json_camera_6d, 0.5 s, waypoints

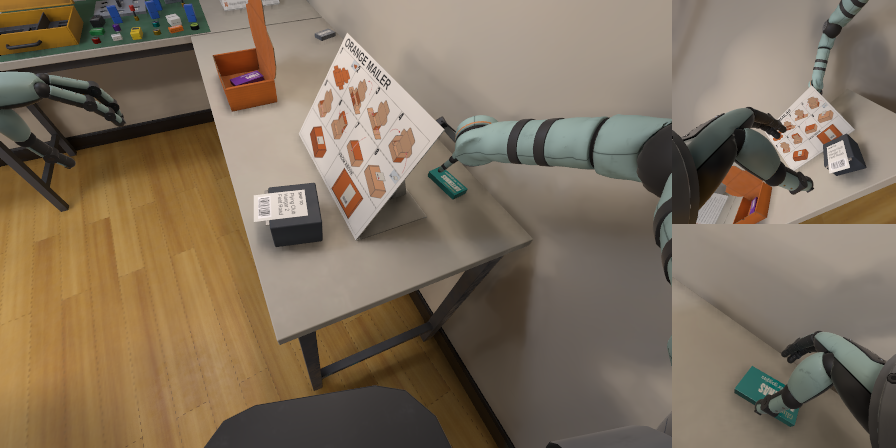R 296 -150 764, -25 28 93, 86 -37 35, 67, tips 13 -1 105, 17 79 106, 3 80 105. L -302 -105 374, 34 36 87, -77 64 3, 69, tips 13 2 104, 18 -80 105, 3 -80 105. Base. Head -8 49. Camera 588, 1 -60 -80
{"right": {"position": [0.296, -0.150, 0.764], "rotation": [-0.440, -0.885, 0.152, 0.862, -0.369, 0.347], "gripper": 0.067, "thumb": [0.013, -0.001, 0.105], "index": [0.017, 0.079, 0.106], "middle": [0.003, 0.080, 0.105]}, "left": {"position": [-0.302, -0.105, 0.374], "rotation": [0.548, 0.677, -0.491, -0.766, 0.642, 0.032], "gripper": 0.069, "thumb": [0.013, 0.002, 0.104], "index": [0.018, -0.080, 0.105], "middle": [0.003, -0.080, 0.105]}, "base": [0.000, 0.000, 0.000], "head": [-0.148, 0.847]}

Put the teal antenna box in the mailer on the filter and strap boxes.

{"right": {"position": [0.299, -0.119, 0.805], "rotation": [-0.432, -0.889, 0.149, 0.865, -0.362, 0.347], "gripper": 0.053, "thumb": [0.013, 0.007, 0.105], "index": [0.017, 0.072, 0.106], "middle": [0.003, 0.070, 0.105]}, "left": {"position": [-0.302, -0.105, 0.375], "rotation": [0.547, 0.677, -0.492, -0.765, 0.643, 0.032], "gripper": 0.070, "thumb": [0.013, 0.001, 0.104], "index": [0.018, -0.080, 0.105], "middle": [0.003, -0.080, 0.105]}, "base": [0.000, 0.000, 0.000], "head": [-0.148, 0.847]}
